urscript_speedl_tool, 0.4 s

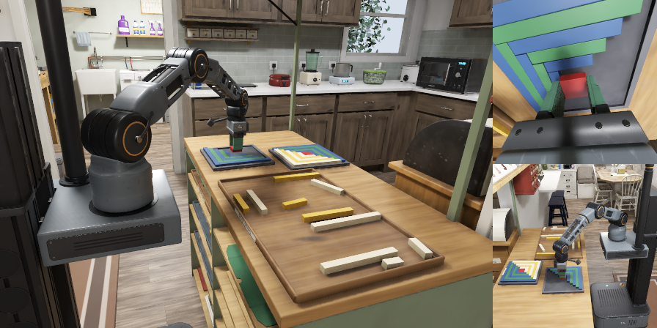R -36 379 1234, -1 100 0, -33 0 94, 39. Base. Camera 435, 1 35 94, 100 -2 0

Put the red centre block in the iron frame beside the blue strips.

speedl(in_tool([0.008, -0.013, 0.046, 0.00, 0.01, 0.00]), a=5)
rq_move(123)
set_base([0.000, 0.000, 0.000])
